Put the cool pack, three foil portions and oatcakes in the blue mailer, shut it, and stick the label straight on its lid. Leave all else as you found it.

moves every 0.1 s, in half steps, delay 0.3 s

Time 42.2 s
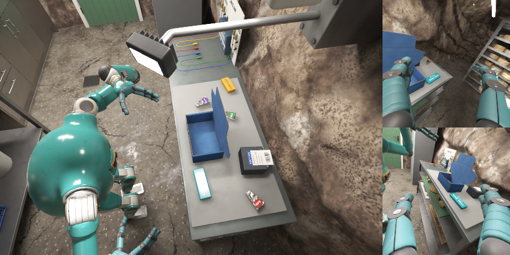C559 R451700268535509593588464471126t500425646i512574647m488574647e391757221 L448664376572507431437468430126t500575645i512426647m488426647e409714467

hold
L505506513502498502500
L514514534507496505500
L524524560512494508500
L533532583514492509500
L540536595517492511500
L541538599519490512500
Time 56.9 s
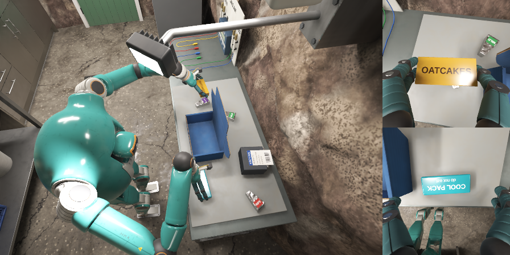C559 R505725320524597504523499403126t500407633i512592634m488592634e474693248 L511719447557580520527505404105t500562647i512440647m488440647e419705469

L516500381498508502500e576456462
L526508381498506502500e581462449
L533512384500506500500e579472435
L538514389e573472432
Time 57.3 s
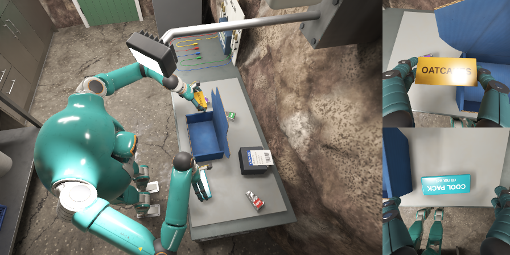C559 R505726320524597504523499403126t500407633i512592634m488592634e474693249 L509716418558580517521505402105t500562647i512440647m488440647e430698465

L542514398498504500500e564482428
L538514415498504500500
L527512438
L514504464
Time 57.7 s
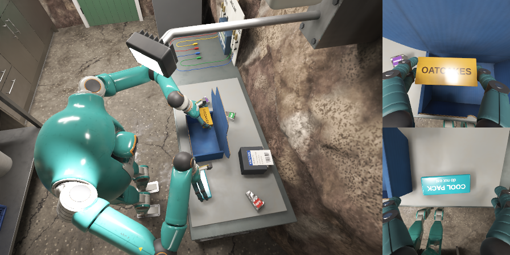C559 R505725320524597504523499403126t500407633i512592634m488592634e474693249 L516719394558580515518506402105t500562647i512440647m488440647e447691452

L505502487500502500500
hold
hold
hold
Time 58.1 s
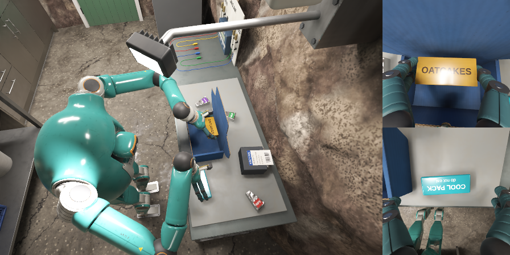C559 R505726320524597504523499403126t500407633i512592634m488592634e474693249 L521721383558580514517505402105t500562647i512440647m488440647e455691441

L502522500
L503546497500502500500
L505564497
L505566497500502498500
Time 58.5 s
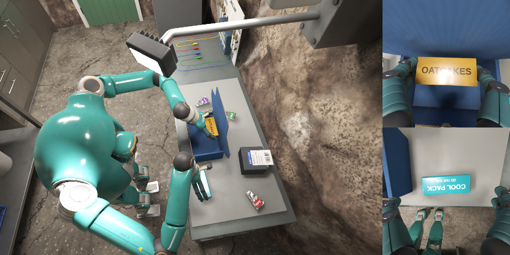C559 R505726320524597504523499403126t500407633i512592634m488592634e474693248 L521721383558580514516505401105t500562647i512440647m488440647e455691441

L503558497
L502544498
L500536500
L500534500t500494501i500505501m500504501
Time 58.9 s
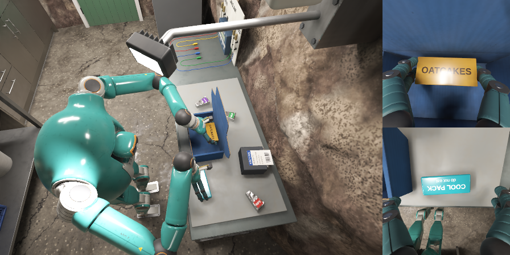C559 R505726320524597504523499403126t500407633i512592634m488592634e474693248 L522735382559580513515505401105t500562647i512440647m488440647e454697440

L500530500t500498500i500502500m500501500
L500526500t500501500i500499500m500499500
L500516500t500502500i500498500m500498500
Lt500503500i500497500m500497500
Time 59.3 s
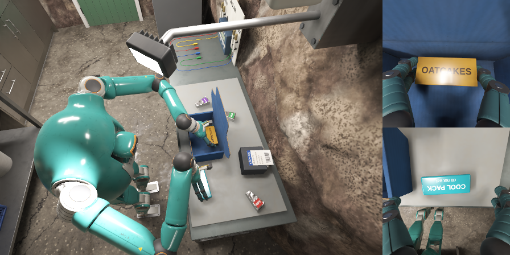C559 R505725320524597504523499403126t500407633i512592634m488592634e474693248 L522743382559580513515505401105t500562647i512439647m488440647e452701440

L500500500t500504500i500496500m500496500
Lt500505500i500495500m500494500
Li500495500
hold
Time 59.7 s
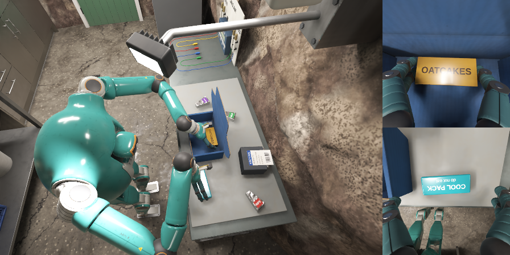C559 R505725320524597504523499403126t500407633i512592634m488592634e474693248 L522746382559580513515505401110t500565646i512437647m488438647e451703440

R502508500 Lt500501500
R504524501e496494493 Lm500499500
R509542502e496494491 Lt500500499
R511550504e494508493
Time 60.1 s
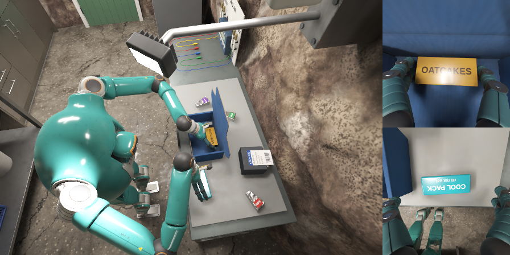C559 R505726320524597504523499403126t500407633i512592634m488592634e474693248 L522746382559580513515505401121t500570646i512431647m488432647e451703440

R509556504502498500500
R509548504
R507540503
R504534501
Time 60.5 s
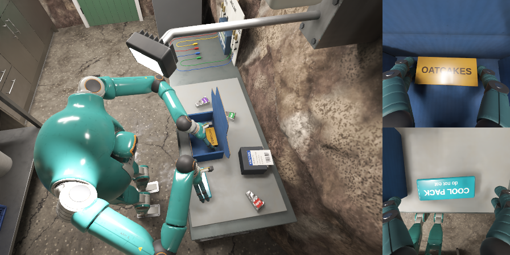C559 R507735321524597504523499403126t500407633i512592634m488592634e474693247 L522746382559580513515505401122t500570646i512431647m488431647e451702440

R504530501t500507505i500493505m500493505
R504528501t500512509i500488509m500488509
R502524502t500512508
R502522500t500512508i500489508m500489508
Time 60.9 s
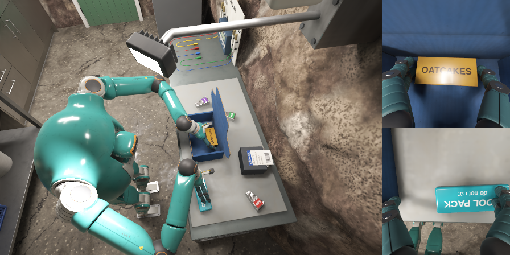C559 R508743321524597505523499403126t500407633i512592634m488592634e472697247 L522746382559580513515505401122t500570645i512431647m488431647e451702440

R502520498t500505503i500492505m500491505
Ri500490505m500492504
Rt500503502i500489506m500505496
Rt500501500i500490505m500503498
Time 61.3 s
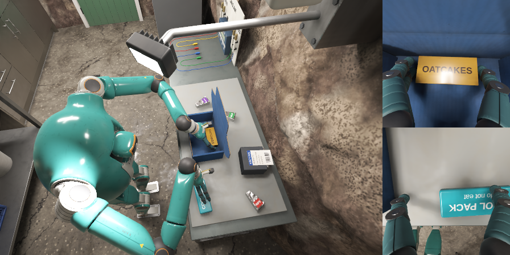C559 R509745321525597501523495403126t500420643i512587640m488594635e472698249 L522746382559580513515505401122t500570645i512431647m488431647e451702440

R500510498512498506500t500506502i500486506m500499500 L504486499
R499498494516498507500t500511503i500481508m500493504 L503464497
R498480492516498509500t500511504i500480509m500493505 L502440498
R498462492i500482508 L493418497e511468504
